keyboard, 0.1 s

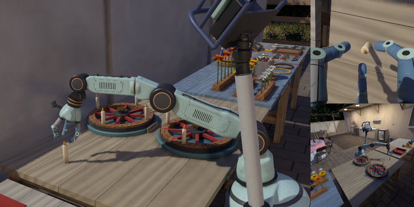R -386 628 1307, -34 94 -7, 70 30 65, 51, tips 0 -33 147, 29 17 147, -29 17 146. Base. Camera 753, 0 34 94, 100 -1 0

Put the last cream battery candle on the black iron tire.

-
